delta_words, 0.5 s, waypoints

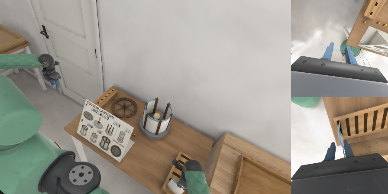R 314 988 291, 0 100 0, 52 0 85, 26. L -549 899 890, 0 100 0, 90 0 -43, 36. Base. Camera 1981, 8 73 68, 99 -11 0

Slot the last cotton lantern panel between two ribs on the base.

R left 2 down 56 away 3 tipaway 0 L right 0 tipaway 0 B500500500
